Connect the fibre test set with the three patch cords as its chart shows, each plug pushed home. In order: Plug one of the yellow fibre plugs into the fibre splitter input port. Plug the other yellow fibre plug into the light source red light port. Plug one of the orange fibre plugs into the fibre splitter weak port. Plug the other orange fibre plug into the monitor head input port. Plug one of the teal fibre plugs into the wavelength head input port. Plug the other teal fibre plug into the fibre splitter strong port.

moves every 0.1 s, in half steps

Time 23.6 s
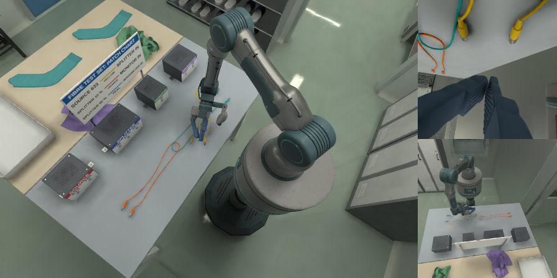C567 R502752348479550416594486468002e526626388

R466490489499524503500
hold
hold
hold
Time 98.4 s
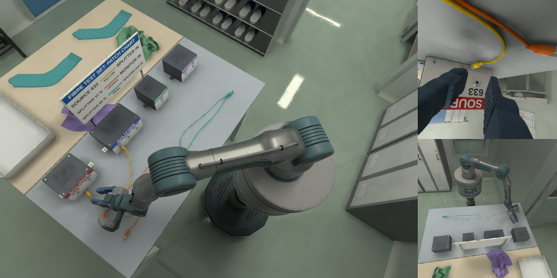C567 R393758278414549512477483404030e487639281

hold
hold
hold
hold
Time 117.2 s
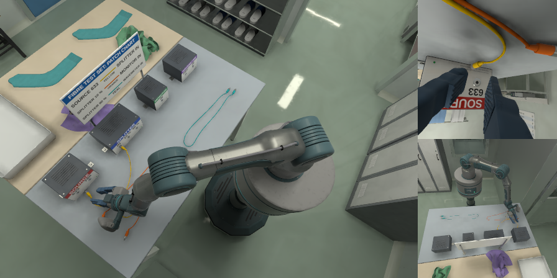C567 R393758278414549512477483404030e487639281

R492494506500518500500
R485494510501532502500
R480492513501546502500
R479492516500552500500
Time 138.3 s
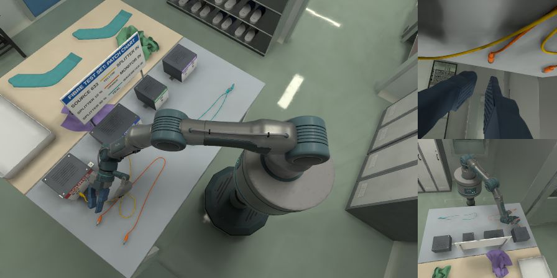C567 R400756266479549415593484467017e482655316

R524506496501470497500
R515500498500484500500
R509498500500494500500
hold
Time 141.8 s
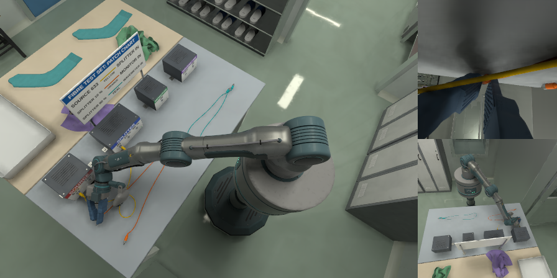C567 R399766255487549414595482476010e485679310

R508436516501516502500
R517440536502526504500
R525454557502532503500
R532462574502540503500
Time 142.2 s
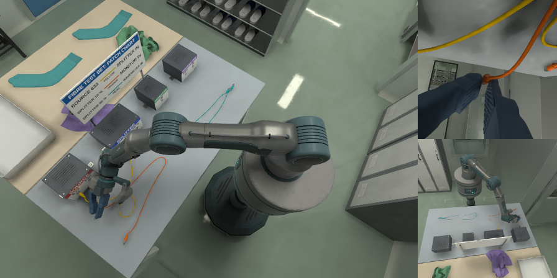C567 R401755262470549418590485459010e482650313

R536466585502548503500
R538472590503554503500
R538480591504556501500
R539486590506556502500
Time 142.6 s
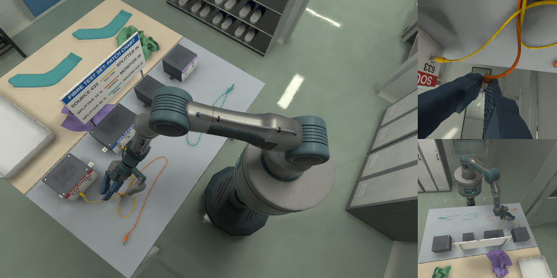C567 R408749281441549436569488428010e485630319

R537490590505556503500
R538494589505558503500
R537498590505558503500
R540498591506558502500
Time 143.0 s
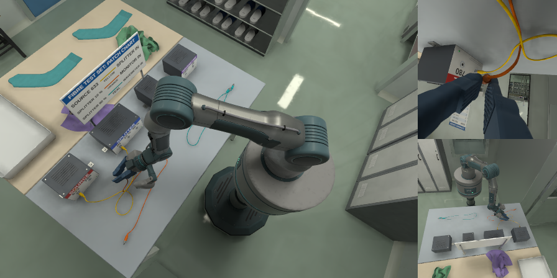C567 R416748300420550467534492406010e487622320

R540498593506558501500
R541498596506558501500
R541500597506558500500
R542502603508560502500
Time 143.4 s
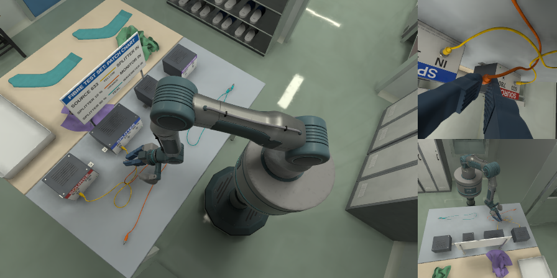C567 R425748320414551503494496400010e488621318

R540504610508560501500
R522506608506552501500
R492510600504542501500
R473510576502528499500
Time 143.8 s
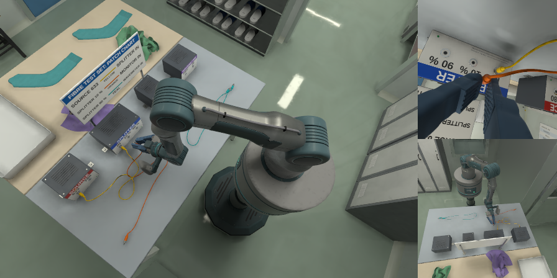C567 R429750342421550535459500409009e487623319

R469508544500514500500
R478502520
hold
hold
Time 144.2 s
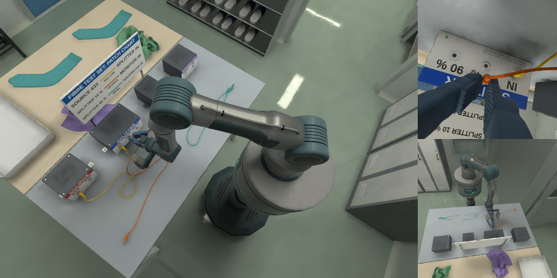C567 R424752348424550540453500412009e487625321

hold
hold
hold
R500498500
hold
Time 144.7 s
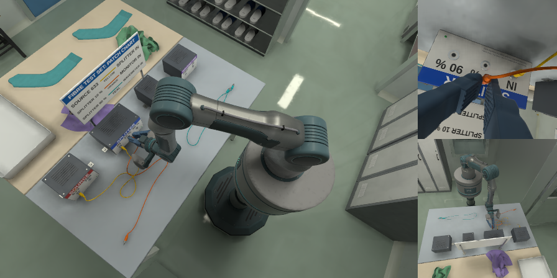C567 R424752348423550540454500411009e487625321

R500498500
hold
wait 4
R503500501
R503504501
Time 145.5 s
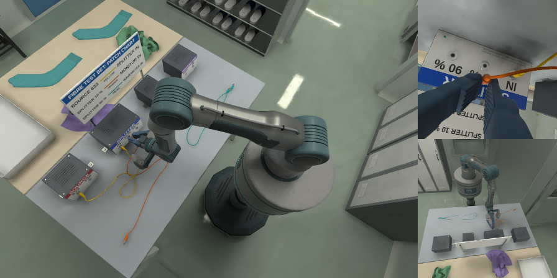C567 R424752348423550540454500411009e486625321

R501508502
R501508502500502500500
R501508502
R499506503
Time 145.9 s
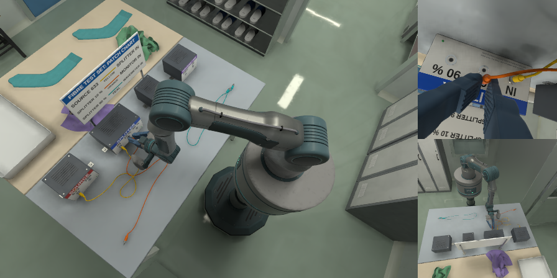C567 R423754348424550541453500412009e486627320

R499506503
R502508504500502500500
R502508504
R501508502
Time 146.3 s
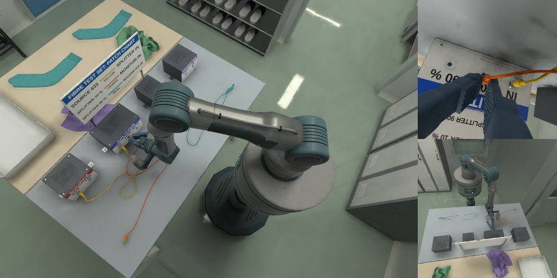C567 R423756349424550542452500412009e485630320

R499508503
R497506504
R497506504500502500500
R497504504
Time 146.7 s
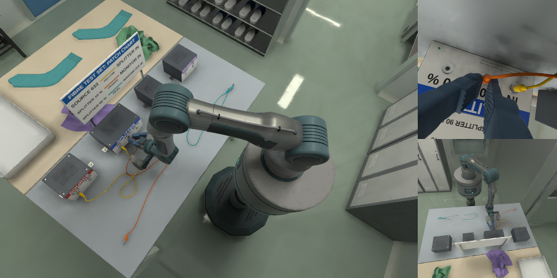C567 R422759350425550542451500413009e485632321

R496504505
R495502507
R495498507500500504500
R494494506502500508500
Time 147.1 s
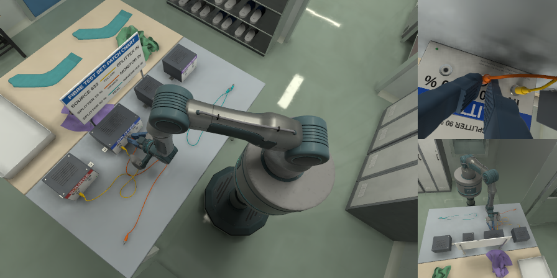C567 R421759350424549542451500413009e485633321

R490492508506500510500
R489490509509500516500
R488490511508500514500
R486490512
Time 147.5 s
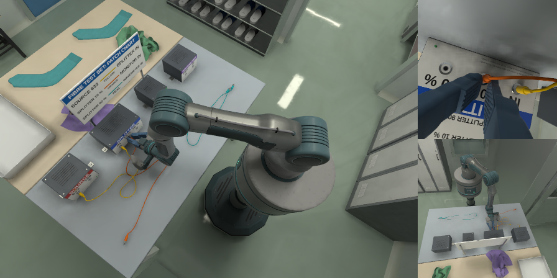C567 R420759351421542544451500413009e484638321

R483490514
R481490515502500504500
R503498501500500500500
R503496501
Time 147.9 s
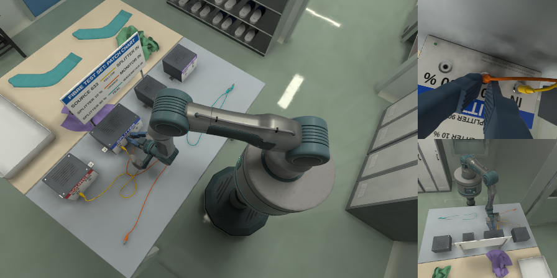C567 R419759352421542544451500413009e484638321

hold
R501496502
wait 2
R503496501501500502500
R504496500
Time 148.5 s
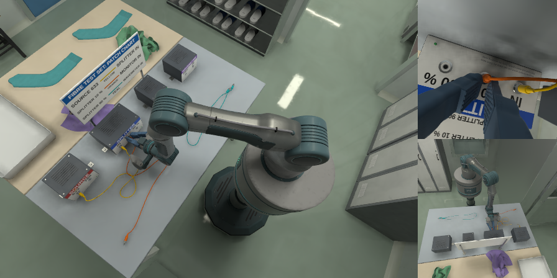C567 R419759352420541544451500413009e484638321

hold
hold
hold
R504496498501500502510
R504496498500500500508
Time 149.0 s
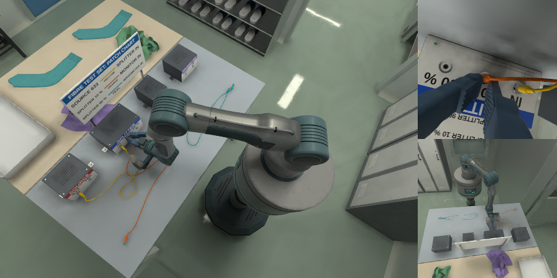C567 R419758352420540545451500413009e484638321

hold
R504496500
hold
hold
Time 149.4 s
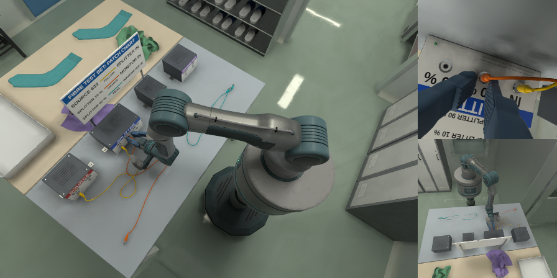C567 R419758351420541544452501413017e484638321

R504490500
R507474496
R517458486498496501500
R532450471497490499500
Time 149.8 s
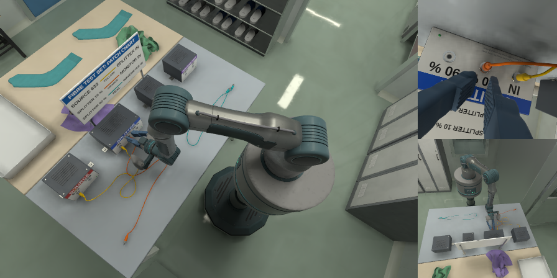C567 R421754350420541543452500412017e484633320

R541446450496476493500
R538444431495458487500
R532446420494446483500
R524452416496442482500
